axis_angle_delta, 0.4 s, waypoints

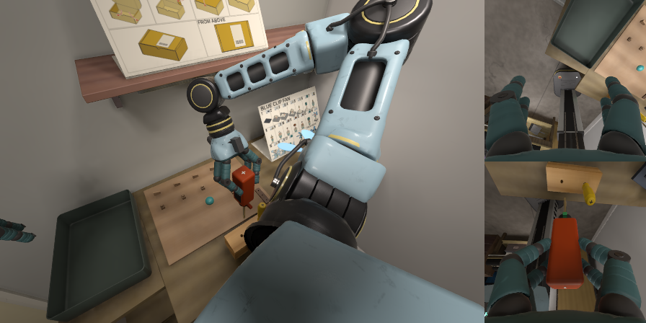R 229 -335 1163, -47 17 -87, -36 -93 2, 35, tips 18 -26 130, 19 25 130, -19 25 130, -19 -26 131. L 511 46 1207, 0 0 -100, 0 -100 0, 112, tips 19 66 131, 19 -66 131, -19 -66 131, -19 66 131. Base. Head -62 45. Camera 92 -73 1534, 33 -62 -71, -88 -47 0

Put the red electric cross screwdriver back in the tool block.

right position: 0.2 0.7 -10.3; rotation: 0.13 -0.04 -0.99 6.2; gripper: 2.0; thumb: 0.0 3.3 -1.5; index: 0.0 -4.9 -3.4; middle: 0.0 -4.9 -3.5; ring: 0.0 4.9 -3.3
left position: 0.0 -0.1 0.0
base: 0.0 0.0 0.0
